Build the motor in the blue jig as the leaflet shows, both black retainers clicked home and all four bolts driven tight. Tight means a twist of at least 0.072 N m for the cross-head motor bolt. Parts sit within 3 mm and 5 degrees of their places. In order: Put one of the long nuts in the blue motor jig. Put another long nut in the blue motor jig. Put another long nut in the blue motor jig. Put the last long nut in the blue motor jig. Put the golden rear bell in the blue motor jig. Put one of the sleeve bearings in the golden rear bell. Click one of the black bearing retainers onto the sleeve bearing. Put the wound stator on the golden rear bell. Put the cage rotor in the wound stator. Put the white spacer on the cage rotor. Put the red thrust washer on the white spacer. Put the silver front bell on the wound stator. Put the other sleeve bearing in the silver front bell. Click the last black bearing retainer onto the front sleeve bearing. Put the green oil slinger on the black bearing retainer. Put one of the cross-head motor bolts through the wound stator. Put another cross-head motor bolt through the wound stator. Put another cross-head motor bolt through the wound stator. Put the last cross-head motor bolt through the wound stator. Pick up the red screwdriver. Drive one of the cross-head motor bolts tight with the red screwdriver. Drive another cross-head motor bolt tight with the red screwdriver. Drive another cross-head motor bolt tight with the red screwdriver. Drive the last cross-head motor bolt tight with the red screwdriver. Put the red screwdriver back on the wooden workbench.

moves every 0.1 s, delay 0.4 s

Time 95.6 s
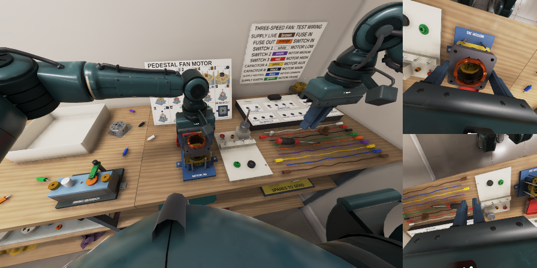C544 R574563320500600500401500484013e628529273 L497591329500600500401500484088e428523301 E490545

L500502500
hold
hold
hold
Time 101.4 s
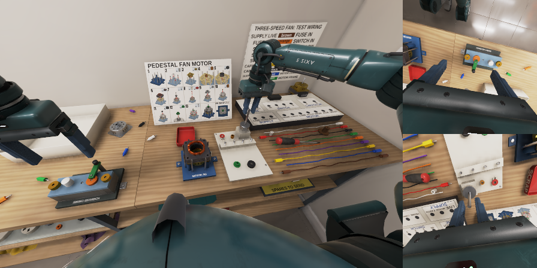C544 R549585364500600500402500482024e599526309 L424563296500600500401500484102e369523245 E490545

hold
R500499500500500500492
hold
R500500500500500500492
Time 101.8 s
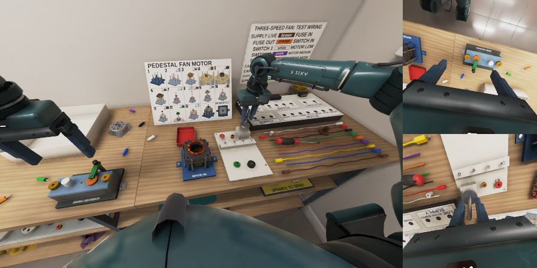C544 R549592364500600500402500482024e599529309 L424563296500600500401500484102e369523245 E490545

R500500500500500500493
R500500500500500499495
R500500500500500500497
R500500500500500500500
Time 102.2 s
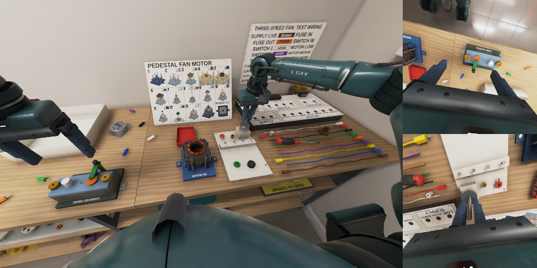C544 R549591364500600500402500482011e599529309 L424563296500600500401500484102e369523245 E490545

hold
hold
hold
R500483500
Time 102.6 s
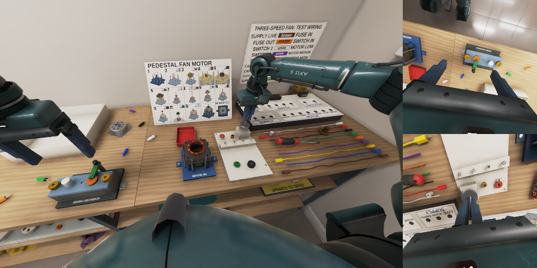C544 R549591364500600500402500482007e599529309 L424563296500600500401500484102e369523245 E490545

R499466500
R497453499e498479497
R494449496
R486451490
R477459483
R467472477
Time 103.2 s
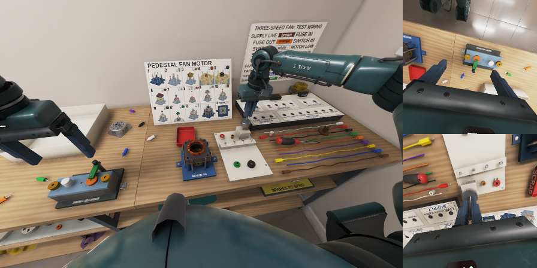C544 R549582364500600500402500482007e599524308 L424563296500600500401500484102e369523245 E490545

R461483473
R458489471e484488505
R458490471e482487505
R458490471e480488505
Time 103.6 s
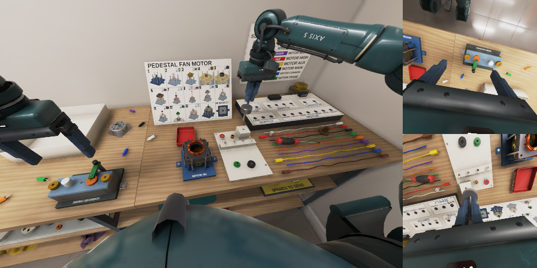C544 R541563359500600500402500482007e595516309 L424563296500600500401500484102e369523245 E490545

R458490471e477488506
R458490471e475489506
R458493471e473489505
R460503472e471493506
